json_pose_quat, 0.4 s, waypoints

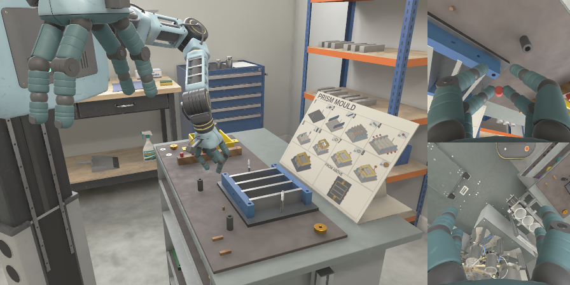R 429 -195 456, 0 0 -100, 0 100 0, 112, tips 19 -66 131, 19 66 131, -19 66 131, -19 -66 131. L 284 354 106, 9 27 -96, -98 18 -4, 29, tips 18 23 131, 19 -23 131, -19 -12 129, -19 13 129. Base. Camera 709 -457 539, -44 82 -37, 89 46 -3
{"right": {"position": [0.429, -0.195, 0.456], "rotation": [0.001, 0.001, 1.000, 0.000], "gripper": 0.112, "thumb": [0.019, -0.066, 0.131], "index": [0.019, 0.066, 0.131], "middle": [-0.019, 0.066, 0.131], "ring": [-0.019, -0.066, 0.131]}, "left": {"position": [0.284, 0.354, 0.106], "rotation": [0.124, -0.636, 0.758, 0.076], "gripper": 0.029, "thumb": [0.018, 0.023, 0.131], "index": [0.019, -0.023, 0.131], "middle": [-0.019, -0.012, 0.129], "ring": [-0.019, 0.013, 0.129]}, "base": [0.000, 0.000, 0.000]}

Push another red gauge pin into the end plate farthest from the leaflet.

{"right": {"position": [0.428, -0.195, 0.456]}, "left": {"position": [0.298, 0.314, 0.086], "rotation": [0.130, -0.385, 0.912, 0.055], "thumb": [0.018, 0.022, 0.131], "index": [0.019, -0.023, 0.132], "middle": [-0.019, 0.001, 0.123], "ring": [-0.019, 0.000, 0.124]}}
